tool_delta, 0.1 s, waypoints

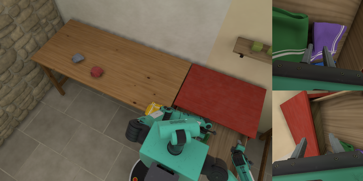R 695 1499 420, 35 65 67, -30 76 -58, 60. L 469 1712 512, -24 85 -46, -40 -52 -75, 27. Base. Camera 2385, -3 85 52, 100 4 0

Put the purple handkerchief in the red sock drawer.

R500500500500500501500 L500499490501500500500 B500500500
